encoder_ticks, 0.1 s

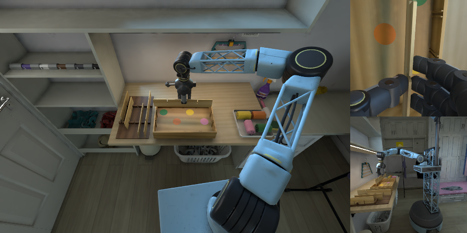R joints 47 69 82 110 101 -76 -107, 699 36 176, 9 -7 -99, 97 -20 11, 0, tips 0 -11 175, 30 10 178, 0 10 178, -30 10 178. Torso joints 590. Base. Camera 15 192 885, 62 -9 -78, -14 -99 0
2579,2828,2975,3303,3196,1182,832,0,0,-11,175,30,10,178,0,10,178,-30,10,178,590,0,0,2048

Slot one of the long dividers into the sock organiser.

2594,2841,2976,3309,3181,1177,788,0,0,17,159,30,-6,171,0,-5,171,-30,-5,171,590,0,0,2048
